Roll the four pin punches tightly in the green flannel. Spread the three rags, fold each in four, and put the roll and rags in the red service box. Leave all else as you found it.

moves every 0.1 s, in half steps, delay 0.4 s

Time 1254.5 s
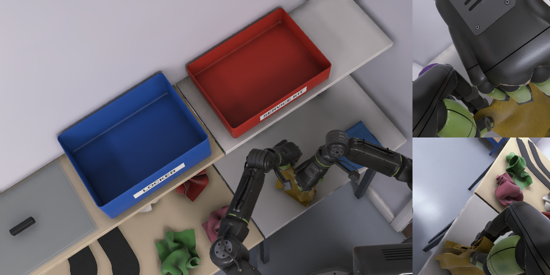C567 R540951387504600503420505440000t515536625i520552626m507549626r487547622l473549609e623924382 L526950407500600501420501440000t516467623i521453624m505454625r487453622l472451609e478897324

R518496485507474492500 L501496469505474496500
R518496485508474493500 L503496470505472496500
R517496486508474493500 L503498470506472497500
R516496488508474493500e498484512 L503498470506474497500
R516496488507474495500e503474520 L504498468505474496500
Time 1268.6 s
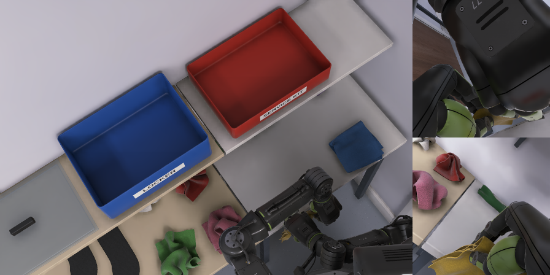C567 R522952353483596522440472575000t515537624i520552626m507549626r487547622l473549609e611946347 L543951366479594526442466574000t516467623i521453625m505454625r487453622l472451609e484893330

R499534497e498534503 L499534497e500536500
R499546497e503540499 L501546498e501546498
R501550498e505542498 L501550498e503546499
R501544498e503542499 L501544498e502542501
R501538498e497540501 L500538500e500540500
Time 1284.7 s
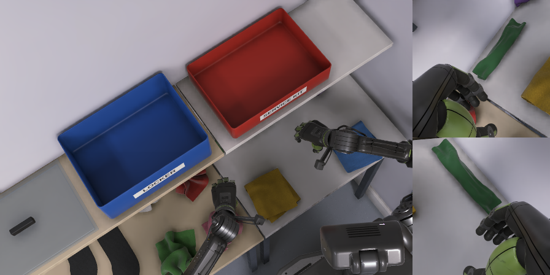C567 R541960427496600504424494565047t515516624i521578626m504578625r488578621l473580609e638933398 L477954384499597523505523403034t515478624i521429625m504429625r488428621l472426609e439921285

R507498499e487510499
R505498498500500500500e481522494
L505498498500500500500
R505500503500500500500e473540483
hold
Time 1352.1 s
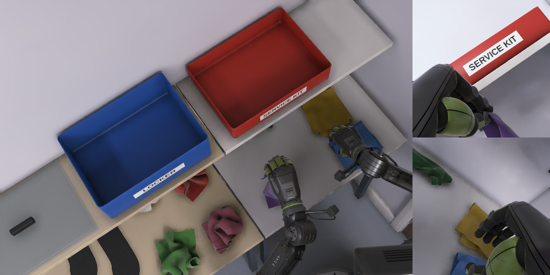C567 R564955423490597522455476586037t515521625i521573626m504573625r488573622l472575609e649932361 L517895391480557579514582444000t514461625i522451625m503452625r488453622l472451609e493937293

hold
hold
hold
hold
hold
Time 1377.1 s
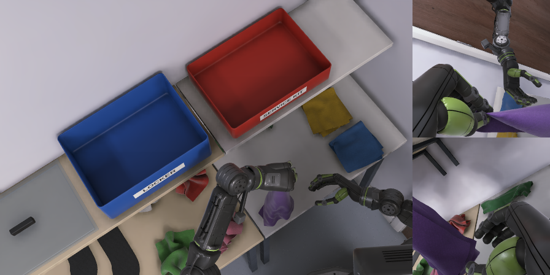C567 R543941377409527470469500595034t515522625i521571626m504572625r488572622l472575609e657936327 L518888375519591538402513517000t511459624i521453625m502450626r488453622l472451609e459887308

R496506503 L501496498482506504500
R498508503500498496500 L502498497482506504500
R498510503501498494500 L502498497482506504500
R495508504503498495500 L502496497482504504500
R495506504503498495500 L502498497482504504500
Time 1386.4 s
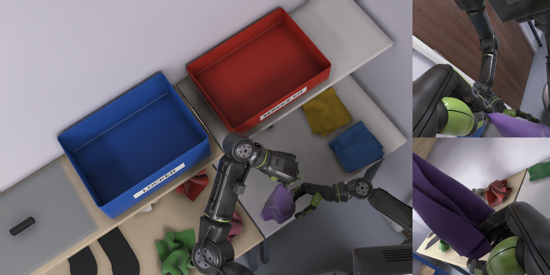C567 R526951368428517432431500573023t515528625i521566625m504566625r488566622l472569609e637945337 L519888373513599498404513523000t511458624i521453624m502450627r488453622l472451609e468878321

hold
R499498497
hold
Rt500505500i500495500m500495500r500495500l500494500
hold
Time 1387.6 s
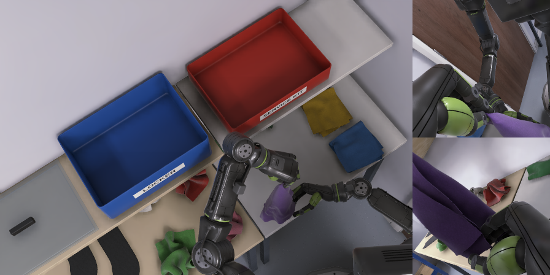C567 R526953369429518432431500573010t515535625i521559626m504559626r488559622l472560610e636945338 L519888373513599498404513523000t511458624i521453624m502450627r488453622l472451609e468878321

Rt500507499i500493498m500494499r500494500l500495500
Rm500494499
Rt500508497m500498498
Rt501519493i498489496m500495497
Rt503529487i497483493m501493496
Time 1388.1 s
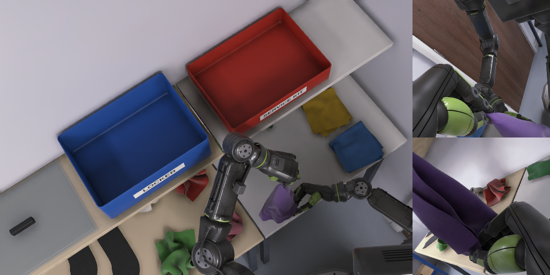C567 R526953369429518432431500573000t515539625i522552626m504552626r487550622l472552610e636945338 L519888373513599498404513523000t511458624i521453624m502450627r488453622l472451609e468878321

Rt503531485i497481492m501492496
hold
hold
hold
Rt504530486
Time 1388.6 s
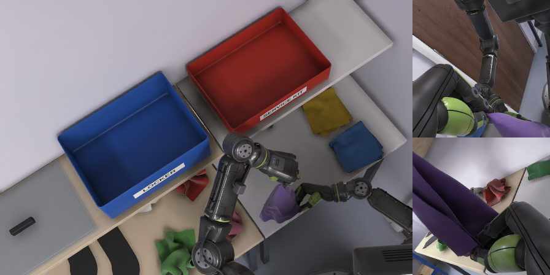C567 R526953369429518432431500573000t515541625i523551626m504548625r487547622l472549610e636945338 L519888373513599498404513523000t511458624i521453624m502450627r488453622l472451609e468878321

hold
hold
hold
hold
hold
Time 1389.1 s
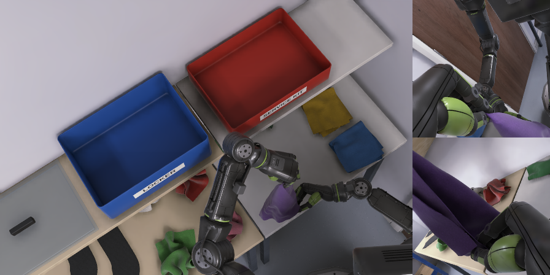C567 R526953369429518432431500573000t515542625i521551626m504548625r487547622l472549610e636945338 L519888373513599498404513523000t511458624i521453624m502450627r488453622l472451609e468878321

hold
hold
hold
hold
R504496505504504497500 L499498497499496497500
R511492513509506496500 L497498496499492497500
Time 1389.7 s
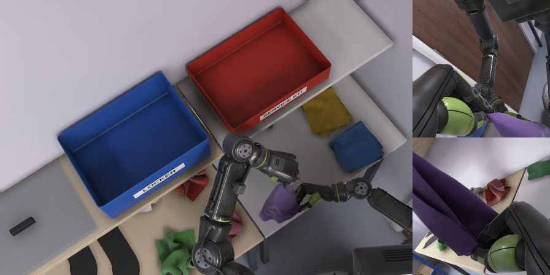C567 R526953369429518432431500573000t515542625i521552626m504548625r487547622l472549610e636945338 L519888373513599498404513523000t511458624i521453624m502450627r488453622l472451609e468878321

R516488520514510492500 L496500495499488497500
R519488527515514490500 L494500494498484495500
R520486530516514488500 L494500494499482493500
R520486530516514488500 L491500495498484495500
R520486530518514489500 L491500495498484495500
R520486530518514487500 L493500496500482496500
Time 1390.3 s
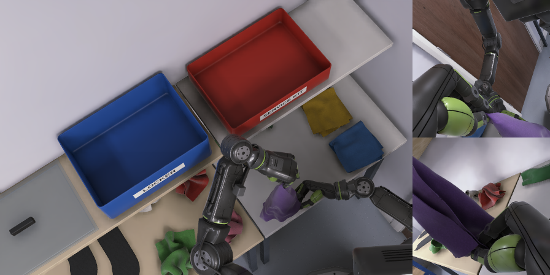C567 R527952371427522436434499575000t515542625i521552626m504548625r487547622l472549610e639944339 L519888373514599498403514519000t511458624i521453624m502450627r488453622l472451609e467879320

R519484527518512487500 L490502497500482496500
R519482524518512487500 L488504498501484494500e484506480
R520480522518510487500 L487504499501486494500
R518478521519508486500 L486504501501484494500
R518478521519508486500 L486506501501484494500
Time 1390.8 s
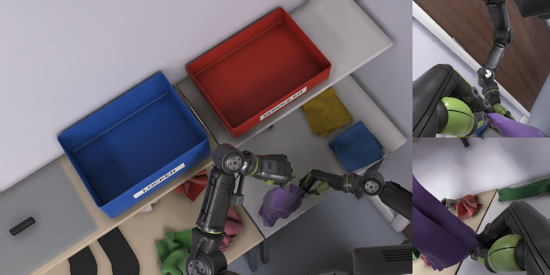C567 R533949381423542452445492583000t515542625i521552626m504548624r487547622l472549610e645941341 L517889372520598500402520502000t511458624i521453624m502450627r488453622l472451609e463883314

R518476521519510486500 L483506502500484496500
R519478520518510487500 L483504502500484496500
R517478519518508487500 L486504501501486494500
R517478519519508486500 L486506501501486494500
R518476521519508486500 L486508501500484496500
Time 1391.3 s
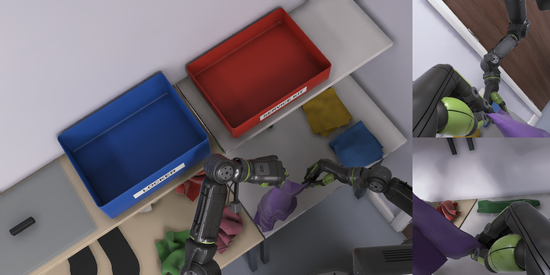C567 R538945389425559468451483585000t514542625i521552626m504547624r487547622l472549610e646940341 L513891373526597504404526487000t511458624i521453624m502450627r488453622l472451609e459886308

R517476519520508488500 L486510501502484497500
R514474517520508488500 L486512501503486495500
R512472516520508488500 L487514502503488495500
R512470516520508488500 L487516502503488495500
R514472517520508488500 L487516502503488495500
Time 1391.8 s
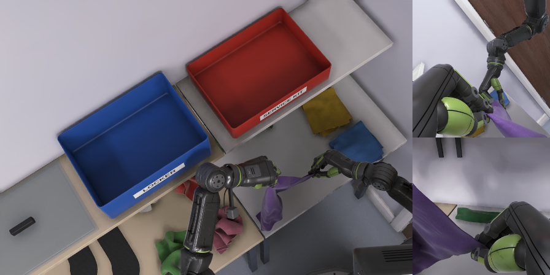C567 R543940396432572486455474586000t514542625i521552626m504547624r487547622l472549610e646940342 L509893374529595508409530473000t511458624i521453625m502450627r488453622l472451609e456889303

R514472517522506489500 L487516502501486494500
R512470516522506489500 L487516502501486494500
R512472516520508488500 L488516500503488495500
R510472515522508489500 L488518500503488495500
R508470514522508489500 L489520503502488497500
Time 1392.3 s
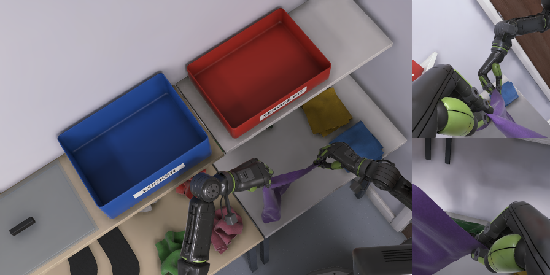C567 R547933402440580506458462583000t514542625i521552626m504547624r487547622l472549610e644941344 L505897376533593514414536464000t512458624i521453625m502450626r488453622l472451609e455894297

R508470511522508489500 L491522504502486497500
R506470510523508492500 L494522503505486496500
R504470509523508492500 L494522503505488496500e497512477
R504468509521508491500 L494522503502488497500
R504468509521510491500 L495524504502486497500
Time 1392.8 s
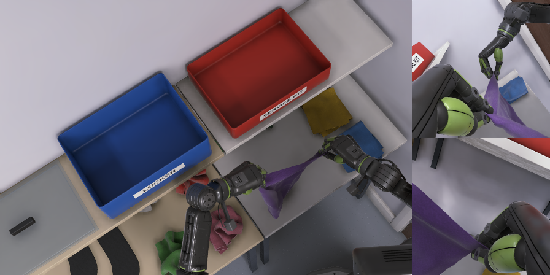C567 R550926407450582527459450576000t514542625i521552626m504547624r487547622l472549610e642941347 L502903377535591520421541454000t512458624i521453625m502451626r488453622l472451609e454898291

R505470507523508492500 L497524505502488497500
R503476506519506495500 L496518503504490497500
R503482504512504495500 L497512501504492497500
R502490501505504498500
hold
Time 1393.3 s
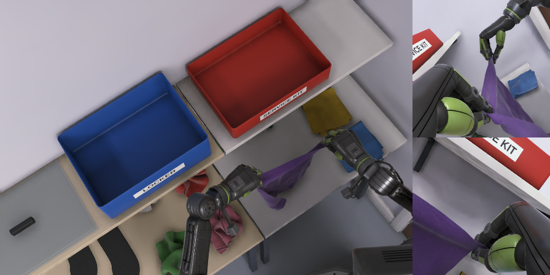C567 R552917412460578547460438568000t514543624i521552626m504547624r487547622l472549610e637942350 L500909379536589527429545446000t512458624i521453625m502451626r488453622l472451609e453902285

R503498499500500500500
hold
hold
hold
L499498497
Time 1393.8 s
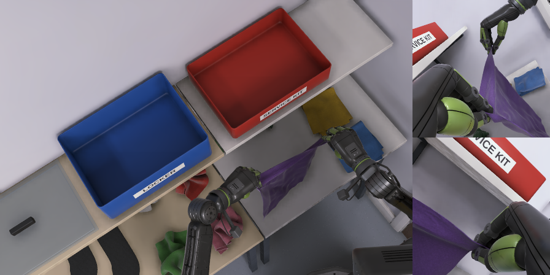C567 R552914413464574557460433563000t514543624i522552626m504546624r487547622l472549610e635942350 L499913380536588531433548443000t512458624i521452625m502451626r488453622l472451609e454905283

hold
hold
hold
hold
hold
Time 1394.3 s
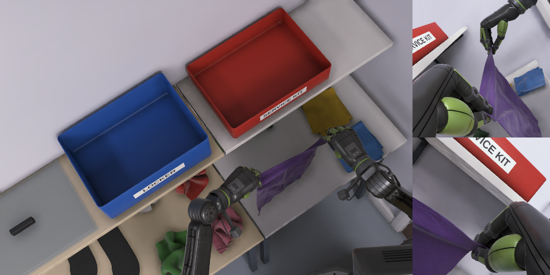C567 R552913413464574556460433563000t514543624i522552626m504546624r487547622l472549610e635942350 L499913380536588531433548443000t512458624i521452625m502451626r488453622l472451609e454905283

hold
hold
hold
hold
hold
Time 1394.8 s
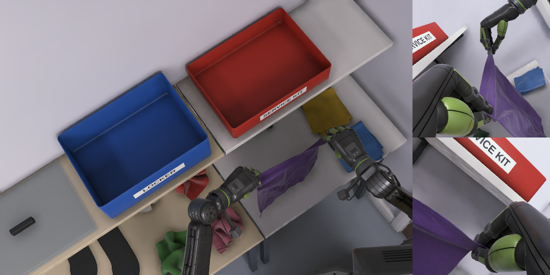C567 R552913413464574556460433563000t514543624i522552626m504546624r487547622l472549610e635942350 L499913380536588531433548443000t512458624i521452625m502451626r488453622l472451609e454905283

hold
hold
hold
hold
hold
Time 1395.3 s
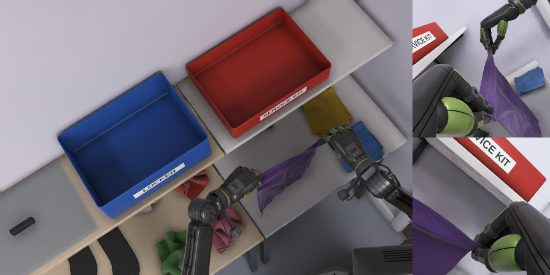C567 R552913413464574556460433563000t514543624i522552626m504546624r487547622l472549610e635942350 L499913380536588531433548443000t512458624i521452625m502451626r488453622l472451609e454905283

hold
hold
hold
hold
hold
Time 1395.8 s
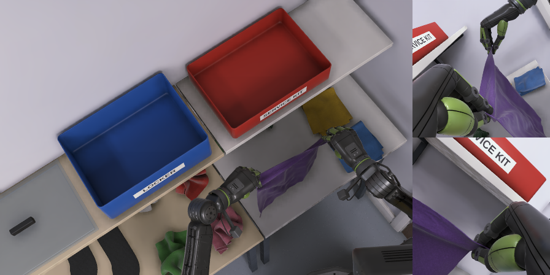C567 R552913413464574556460433563000t514543624i522552626m504546624r487547622l472549610e635942350 L499913380536588531433548443000t512458624i521452625m502451626r488453622l472451609e454905283

hold
hold
hold
hold
hold
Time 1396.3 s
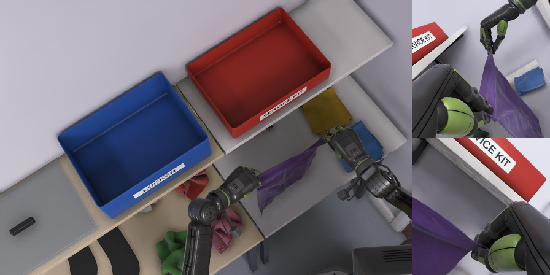C567 R552913413464574556460433563000t514543624i522552626m504546624r487547622l472549610e635942350 L499913380536588531433548443000t512458624i521452625m502451626r488453622l472451609e454905283

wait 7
B495500500
B482500500
B466500500
B455500500
B451500500
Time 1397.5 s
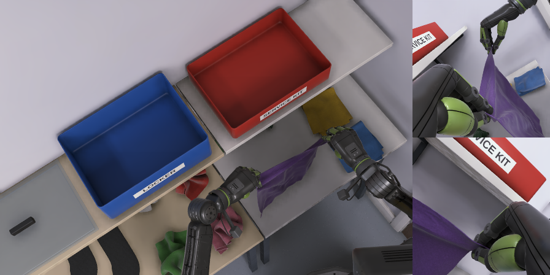C567 R552913413464574556460433563000t514543624i522552626m504546624r487547622l472549610e635942350 L499913380536588531433548443000t512458624i521452625m502451626r488453622l472451609e454905283

B457500500
B469500500
B487500500
hold
hold
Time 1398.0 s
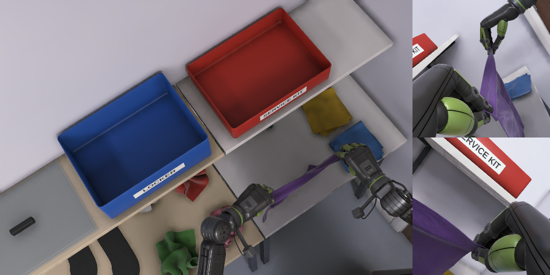C567 R563913397464574557460433562000t514543624i522552626m504546624r487547622l472549610e645942334 L510912364536588531433548443000t512458624i521452625m502451626r488453622l472451609e464905267

hold
hold
hold
hold
hold
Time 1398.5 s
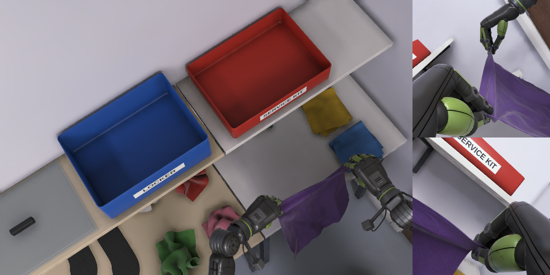C567 R566914392464575556460433563000t514543624i522552626m504546624r487547622l472549610e649942329 L513913359537588531433548443000t512458624i521452625m502451626r488453622l472451609e469905261

hold
hold
R501498498 L501498498
hold
hold
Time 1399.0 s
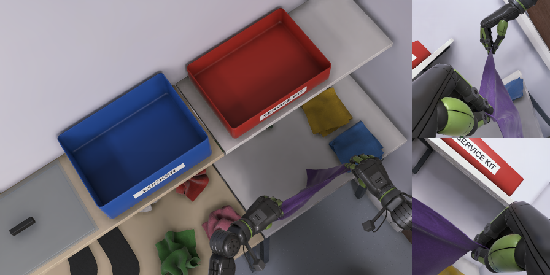C567 R567913391464574557460433563000t514543624i522552626m504546624r487547622l472549610e649942328 L514912358536588531433548443000t512458624i521452625m502451626r488453622l472451609e468905261

R505510496 L503508495500498500500
R506524494498500499500 L504524493
R505540491495500497500 L508540491499496502500
R506550490495500497500 L509548489498496503500
R507554488495500497500 L510552487498496503500
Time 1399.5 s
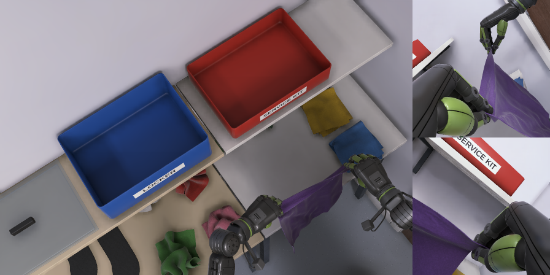C567 R566913391464574556460433563000t514543624i522552626m504546624r487547622l472549610e649942328 L514913358536588531433548443000t512458624i521453625m502451626r488453622l472451609e468905261

R507554488493500496500 L510554487498496503500
R507554488493500496500 L510554487497494501500
R509554489495500497500 L509552489497494501500
R506542490497500498500 L508542491
R504530493497500496500 L507530492499498502500
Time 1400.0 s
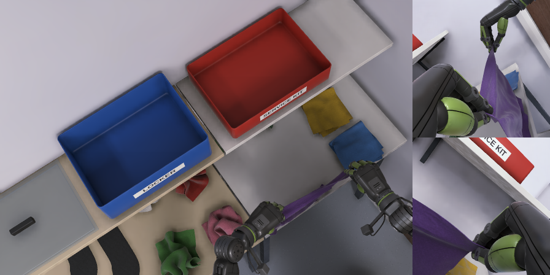C567 R567923389466577554459436565000t514543624i522552626m504546624r487547622l472549610e653943320 L515922356534589531434546441000t512458624i521452625m502451626r488453622l472451609e470909257

R502514497 L503514495
hold
R503498499
hold
hold
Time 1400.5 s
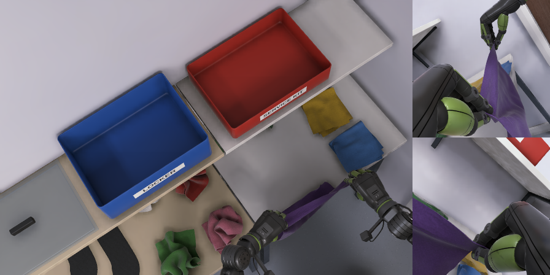C567 R569938386469581550457441568000t514543624i522552626m504546624r487547622l472549610e657943312 L517937354532590531436544437000t512458624i521452625m502451626r488453622l472451609e472914252

R501498498
L503498499
R501498498
hold
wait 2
R504508493497500501500 L506508494
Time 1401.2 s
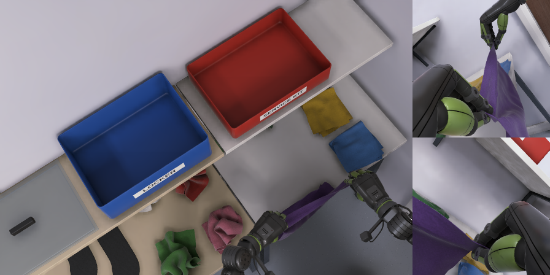C567 R569939386469581550456441568000t514543624i522552626m504546624r487547622l472549610e657943312 L517938353532590531436544437000t512458624i521452625m502451626r488453622l472451609e472914252

R507520488496500500500 L509520489499500502500
R512534484495500497500 L511532481499498502500
R514542478491500495500e520494481 L513542477499498502500e504508477
R514546478491500495500 L514548476499498502500
R512546482491500495500 L513548480499498502500
R507550488491500495500 L510550487499498502500
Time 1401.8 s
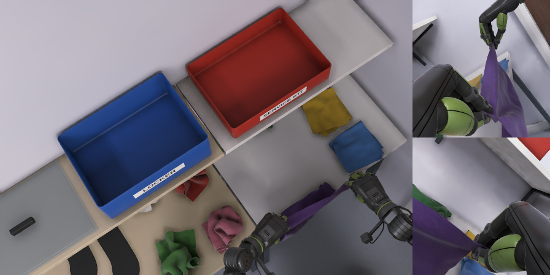C567 R570942384469582548456443569000t514543624i522552626m504546624r487547622l472549610e658943310 L518941352531590530436543437000t512458624i521452625m502451626r488453622l472451609e473915251

R503550495490500494500 L504552493499496502500
R499550502491500492500 L500552500499496502500
R496548507491500492500 L497550505499496502500
R496540507491500495500 L497542505
R499528506495500497500 L498528503499498502500
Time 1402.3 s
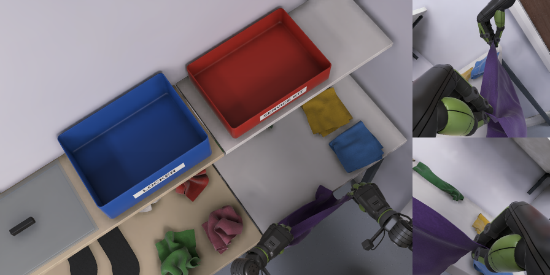C567 R573954380473587542454450573000t514543624i522552626m504547624r487547622l472549610e661942304 L521953347529591530436542435000t512458624i521452625m502451626r488453622l472451609e475919246

R499514502 L500512500
R501502498 L499502497
hold
hold
hold
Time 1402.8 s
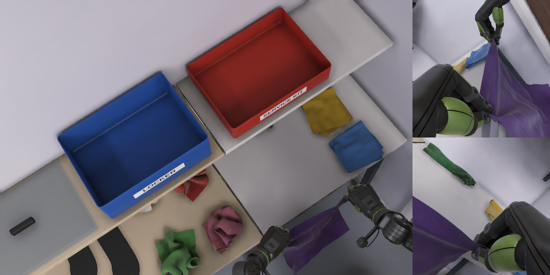C567 R572967381478591534451459577000t514543624i522552626m504547624r487547622l472549610e659943306 L521966349527591530438541433000t512458624i521452625m502451626r488453622l472451609e479924246

hold
R502498501
hold
hold
R503498499
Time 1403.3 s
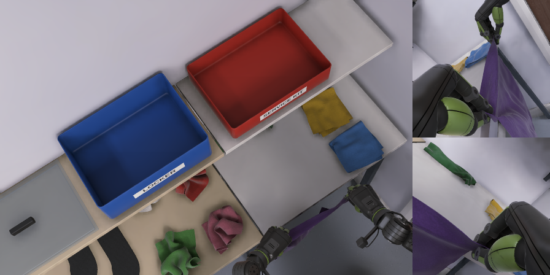C567 R572967381478591534451459577000t514543624i522552626m504547624r487547622l472549610e659943306 L520966348527591530438541433000t512458624i521452625m502451626r488453622l472451609e479924246

hold
hold
hold
L501498498
hold
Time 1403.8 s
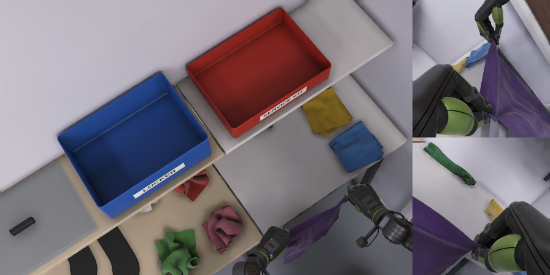C567 R572967381478591534451459577000t514543624i522552626m504547624r487547622l472549610e659943306 L520966348527591530438541433000t512458624i521452625m502451626r488453622l472451609e479924246

hold
hold
hold
hold
hold
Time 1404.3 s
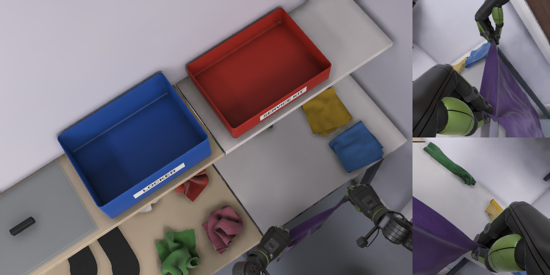C567 R572967381478591534451459577000t514543624i522552626m504547624r487547622l472549610e659943306 L520966349527591530438541433000t512458624i521452625m502451626r488453622l472451609e479924246

hold
hold
hold
hold
hold
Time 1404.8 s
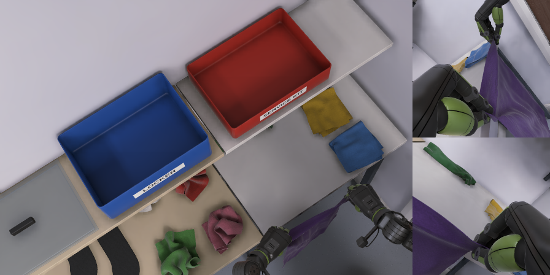C567 R572967381478591534451459577000t514543624i522552626m504547624r487547622l472549610e659943306 L520966348527591530438541433000t512458624i521452625m502451626r488453622l472451609e479924246

hold
hold
hold
hold
hold
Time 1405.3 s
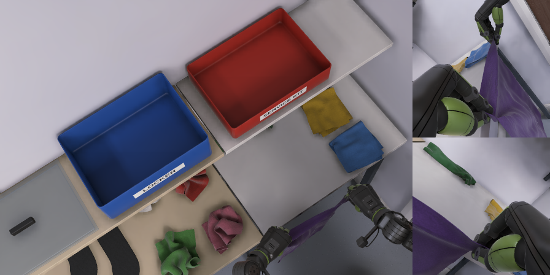C567 R572967381478591534451459577000t514543624i522552626m504547624r487547622l472549610e659943306 L520966348527591530438541433000t512458624i521452625m502451626r488453622l472451609e479924246

hold
hold
hold
hold
hold
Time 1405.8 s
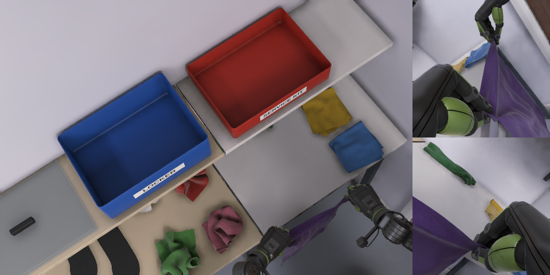C567 R572967381478591534451459577000t514543624i522552626m504547624r487547622l472549610e659943306 L520966348527591530438541433000t512458624i521452625m502451626r488453622l472451609e479924246

hold
hold
hold
R496502507498500499500 L496502507500498500500
R490506517 L490506517
